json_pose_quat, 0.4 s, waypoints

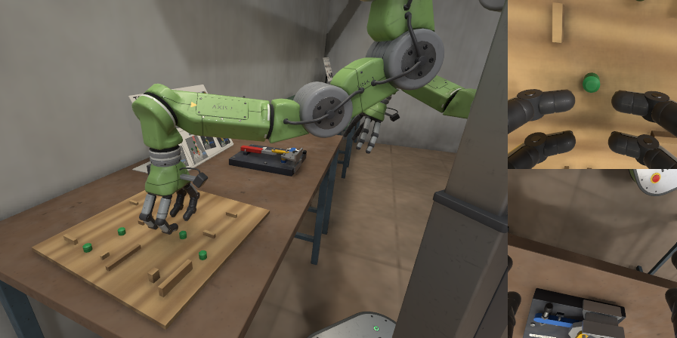R 370 -97 111, 15 31 -94, -91 42 0, 126, tips 18 -74 147, 18 74 147, -18 74 147, -18 -74 147. L 206 569 42, 0 -1 -100, -68 74 -1, 26, tips 19 21 131, 18 -21 131, -18 -21 131, -18 21 131. Base. Camera -330 617 391, 84 -38 -39, -40 -91 1
{"right": {"position": [0.370, -0.097, 0.111], "rotation": [0.149, -0.531, 0.829, 0.093], "gripper": 0.126, "thumb": [0.018, -0.074, 0.147], "index": [0.018, 0.074, 0.147], "middle": [-0.018, 0.074, 0.147], "ring": [-0.018, -0.074, 0.147]}, "left": {"position": [0.206, 0.569, 0.042], "rotation": [0.001, -0.363, 0.932, -0.004], "gripper": 0.026, "thumb": [0.019, 0.021, 0.131], "index": [0.018, -0.021, 0.131], "middle": [-0.018, -0.021, 0.131], "ring": [-0.018, 0.021, 0.131]}, "base": [0.000, 0.000, 0.000]}

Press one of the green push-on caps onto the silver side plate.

{"left": {"position": [0.206, 0.569, 0.034], "rotation": [0.001, -0.363, 0.932, -0.002], "index": [0.018, -0.021, 0.130]}}
